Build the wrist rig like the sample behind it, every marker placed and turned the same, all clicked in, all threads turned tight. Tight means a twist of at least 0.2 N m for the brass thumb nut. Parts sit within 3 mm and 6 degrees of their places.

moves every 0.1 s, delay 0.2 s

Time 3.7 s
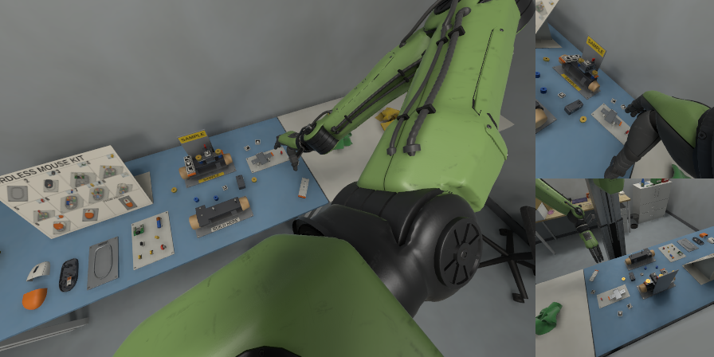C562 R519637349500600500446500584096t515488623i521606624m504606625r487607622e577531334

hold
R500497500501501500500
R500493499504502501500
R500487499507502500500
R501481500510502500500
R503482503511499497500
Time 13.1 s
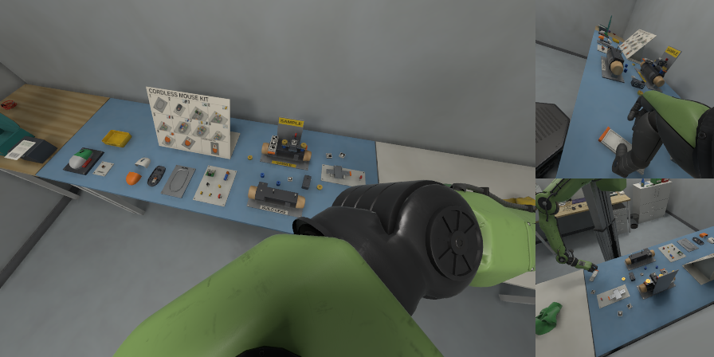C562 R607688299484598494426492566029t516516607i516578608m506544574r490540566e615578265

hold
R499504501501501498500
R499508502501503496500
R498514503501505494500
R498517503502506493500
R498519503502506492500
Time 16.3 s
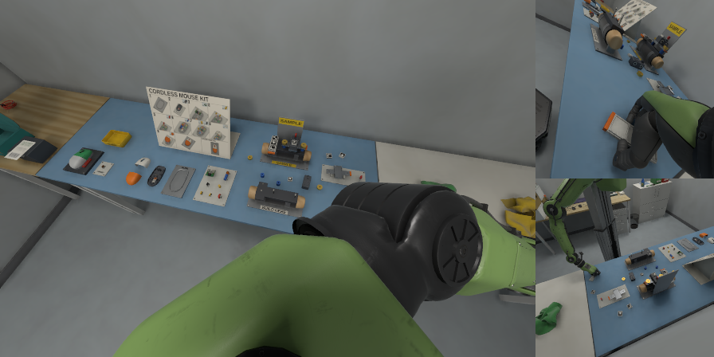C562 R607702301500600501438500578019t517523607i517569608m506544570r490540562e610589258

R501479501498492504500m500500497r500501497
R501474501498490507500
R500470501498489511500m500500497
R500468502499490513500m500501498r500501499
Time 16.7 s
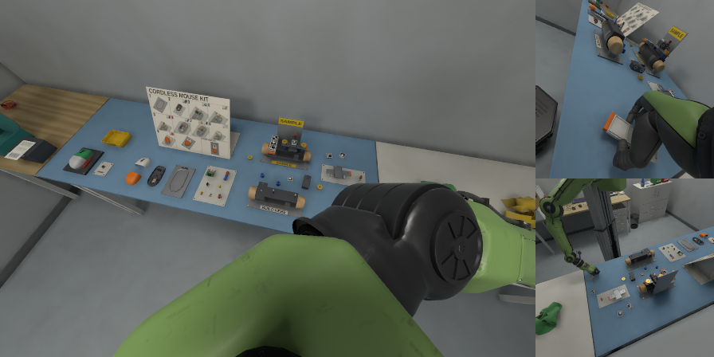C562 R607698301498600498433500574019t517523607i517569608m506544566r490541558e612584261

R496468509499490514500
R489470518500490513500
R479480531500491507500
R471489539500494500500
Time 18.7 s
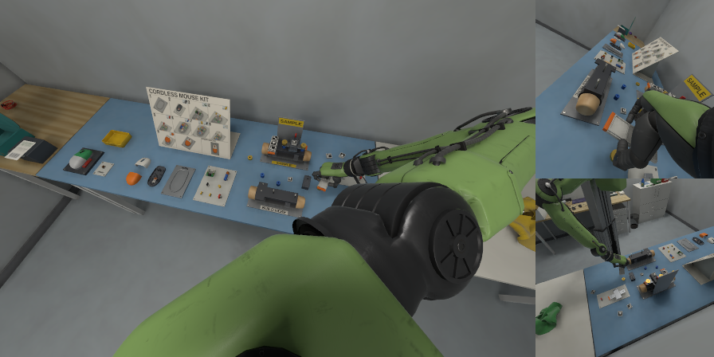C562 R562672339498600496412500547019t517523607i517569608m506545563r490542556e608561303

R500496500e500496501
R500491500e500490501
R500488500e500488501
hold
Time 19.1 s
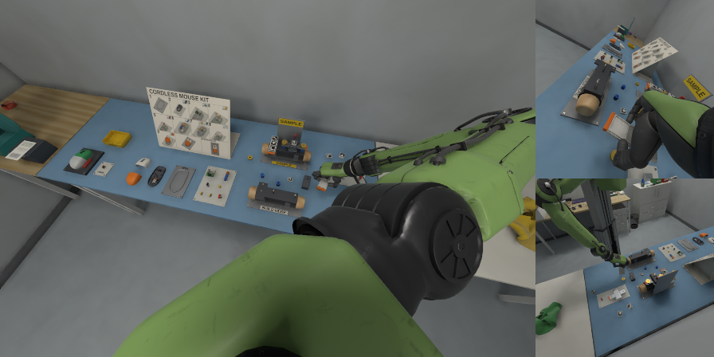C562 R561672339498600496412500547019t517523607i517569608m506545563r490542556e608562303

hold
hold
R500500500
hold
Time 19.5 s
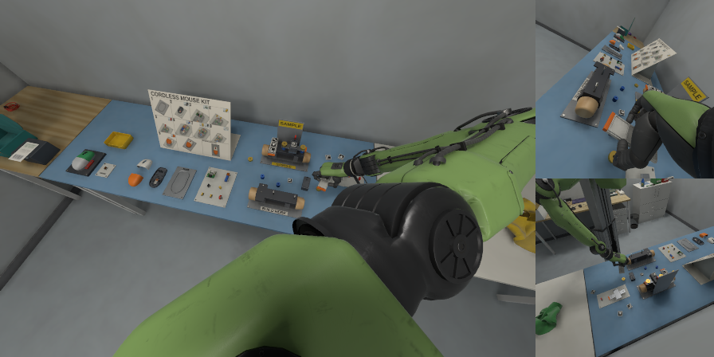C562 R562672339498600496412500547019t517523607i517569608m506545563r490542556e608561303

hold
B500500506
B500500518
R499499500 B500500534
B500500548
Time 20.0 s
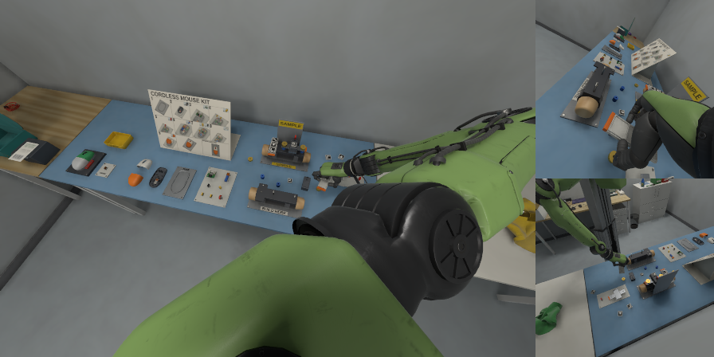C562 R562672339498600496412500547019t517523607i517569608m506545563r490542556e607561304

R498499501 B500500560
B500500569
B500500575
B500500576
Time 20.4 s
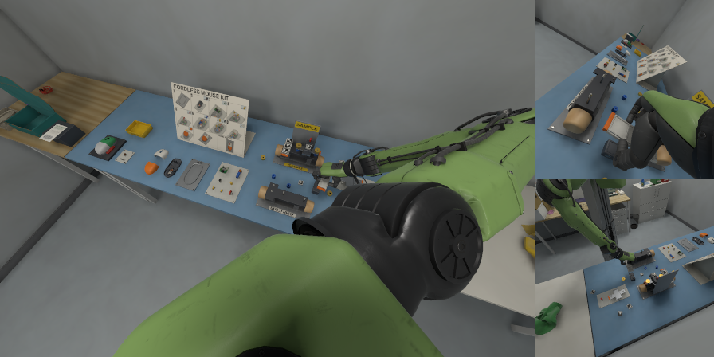C562 R561672339498600496412500547019t517523607i517569608m506545563r490542556e606561306

B500500574
B500500569
B500500562
B500500551
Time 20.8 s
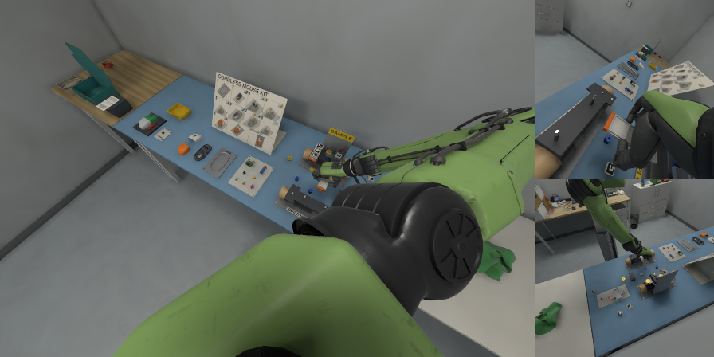C562 R561671339498600496412500547019t517523607i517569608m506545563r490542556e608561303

B500500537
B500500521
R501500499
hold
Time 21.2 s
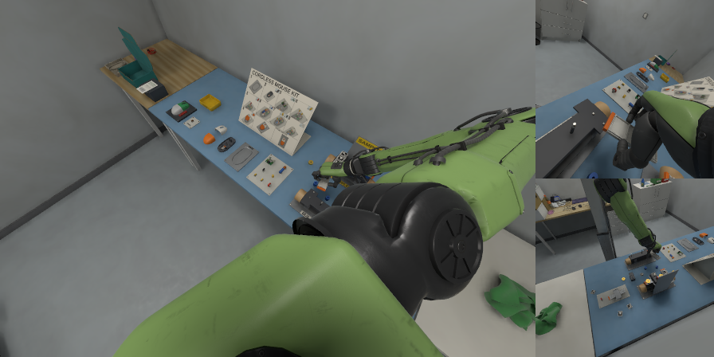C562 R562671339498600496412501547019t517523607i517569608m506545563r490542556e609561303

R501500499
hold
hold
R497501496500502500500
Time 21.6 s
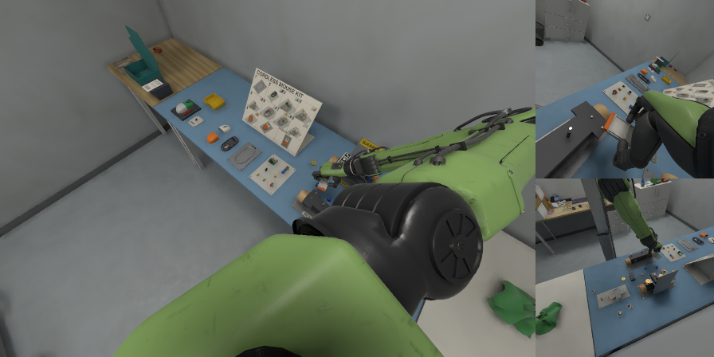C562 R561672339498600496412500547019t517523607i517569608m506545563r490542556e608561303

R494503492501504499500
R489504486501506499500
R484504481501508499500
R481504478501510499500
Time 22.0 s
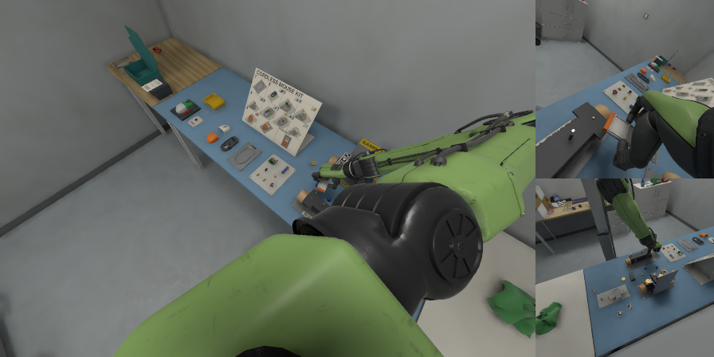C562 R560673337499600497413501550019t517523607i517569608m506545563r490542556e610563300

R481502477501510499500
R484500480501508499500
R487498485501507499500
R490498489500505500500
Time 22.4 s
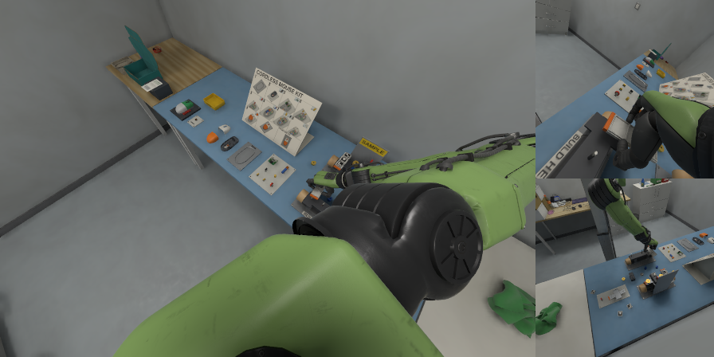C562 R553674328500600498421501561019t517523607i517569608m506545563r490542556e612569291

R492498492500504500500
R494499494500503500500
R496499495500502500500
R498499497
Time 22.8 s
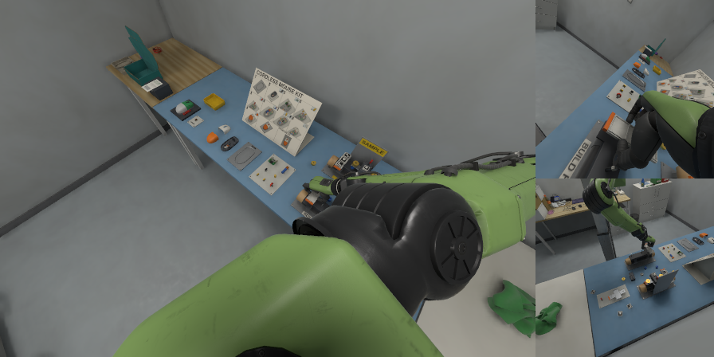C562 R549673324501600499425501566019t517523607i517569608m506545563r490542556e613572287

hold
Rt501507498m500500499r500501499
hold
hold
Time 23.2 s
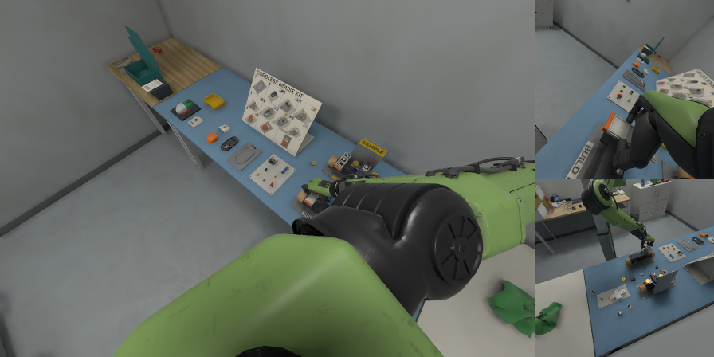C562 R548673323501600498426501568019t517523607i517569608m506545563r490542556e613572285

R498500499501500500500
R496499499502500500500
R495499499502500501500
hold
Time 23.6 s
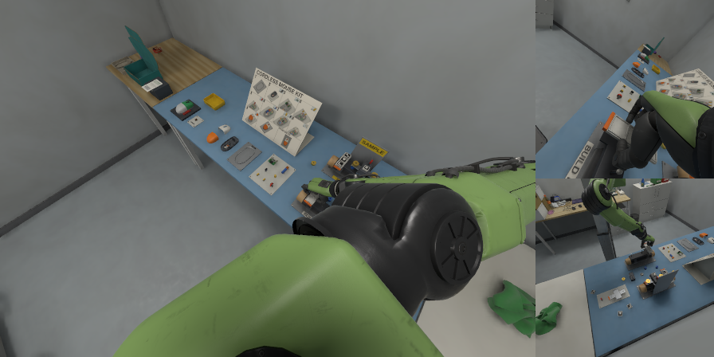C562 R548673322501600499426501568019t517523607i517569608m506545562r490543555e613574284

R499500500
hold
hold
hold
hold
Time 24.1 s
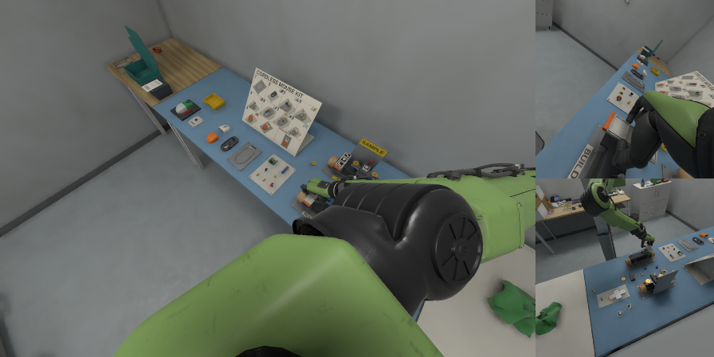C562 R547673323500600501426499568019t517523607i517569608m506545562r490543555e613574283

R499502500
R499509500e500510499
R500516500e500517499
R500519500e500520499
R499517500e500517500
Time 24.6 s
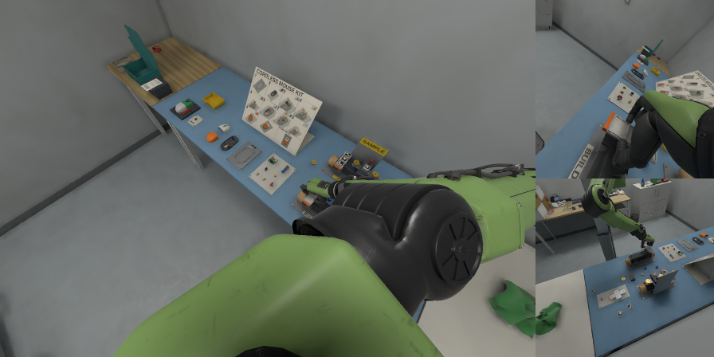C562 R547673322500600501426499568019t517523607i517569608m506545562r490543555e613575283

R499510500
hold
hold
hold
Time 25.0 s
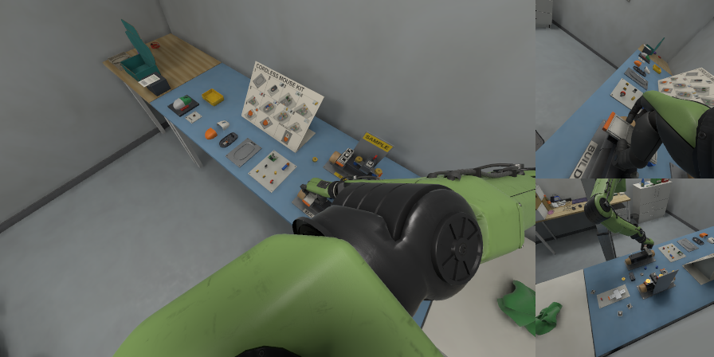C562 R546673323500600501426499568019t517523607i517569608m506545562r490543555e613574283

hold
hold
R500498500500499500500
R500497500499498499500
R500497500
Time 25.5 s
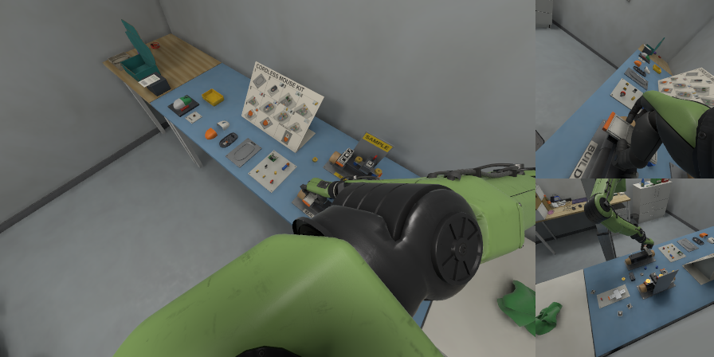C562 R547673322500600501426499568019t517523607i517569608m506545562r490543555e613574283

R500498500499499499500
R500498500
R500498500499499500500
hold
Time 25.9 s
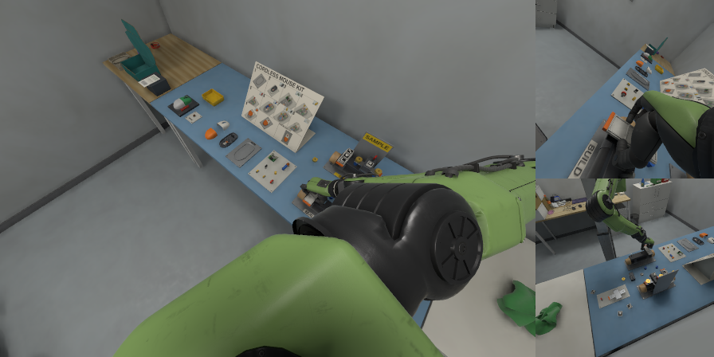C562 R547672322501600499425501566019t517523607i517569608m506545562r490543555e613572286

hold
hold
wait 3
R499501500
R499502500
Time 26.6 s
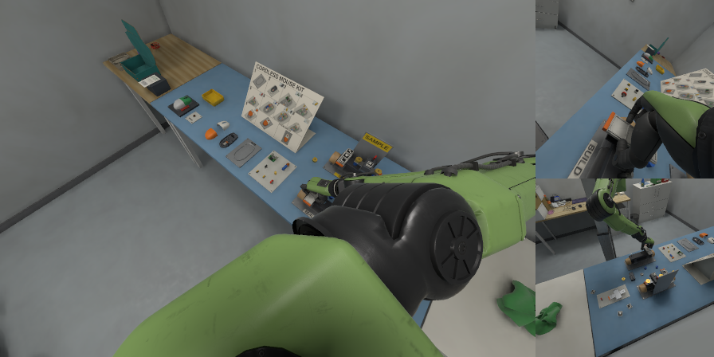C562 R547672323501600499424502565019t517523607i517569608m506545562r490543555e613571287

R500503500
R500504500
R500504500
R499504500e500505499
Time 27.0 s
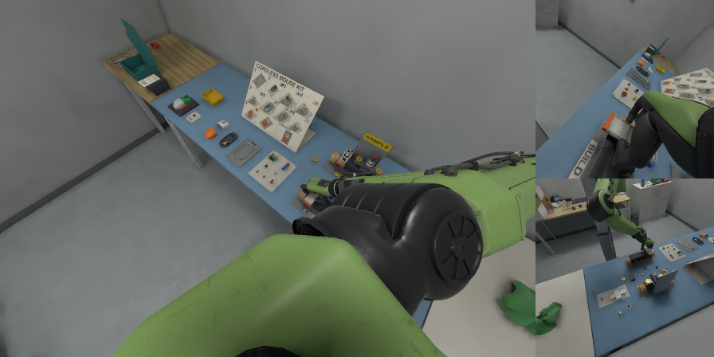C562 R547671323501600498424502565019t517523607i517569608m506545562r490543555e613571288

R499504500e500505500
R499504500e500505500
R500502500e500503500
R500502500e500502499
